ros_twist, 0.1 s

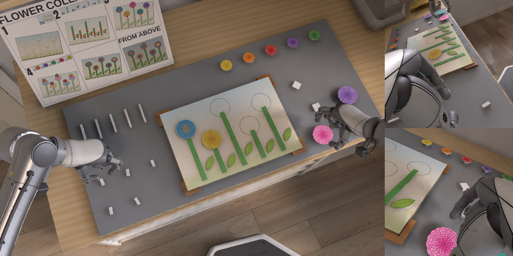R 482 -244 55, -4 28 -96, 99 13 0, 40, tips 13 13 129, 16 90 130, 7 47 80, -11 43 71. L 485 362 150, -28 -5 -96, -18 98 0, 9, tips 17 -33 122, 18 -69 124, 7 -47 80, -11 -43 71. Base. Camera 250 194 1089, 31 -7 -95, -24 -97 0

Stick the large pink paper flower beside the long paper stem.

right_twist: {linear: {x: -0.002, y: -0.002, z: -0.048}, angular: {x: 0.00, y: 0.00, z: 0.00}}
right_gripper: {position: 0.040}
right_thumb: {thumb_x: 0.000, thumb_y: 0.000, thumb_z: 0.000}
right_index: {index_x: 0.000, index_y: 0.000, index_z: 0.000}
right_middle: {middle_x: 0.000, middle_y: 0.000, middle_z: 0.000}
right_ring: {ring_x: 0.000, ring_y: 0.000, ring_z: 0.000}
left_twist: {linear: {x: 0.000, y: 0.000, z: 0.000}, angular: {x: 0.00, y: 0.00, z: 0.00}}
left_gripper: {position: 0.009}
left_thumb: {thumb_x: 0.000, thumb_y: 0.000, thumb_z: 0.000}
left_index: {index_x: 0.000, index_y: 0.000, index_z: 0.000}
left_middle: {middle_x: 0.000, middle_y: 0.000, middle_z: 0.000}
left_ring: {ring_x: 0.000, ring_y: 0.000, ring_z: 0.000}
cmd_vel: {linear: {x: 0.000, y: 0.000}, angular: {z: 0.00}}
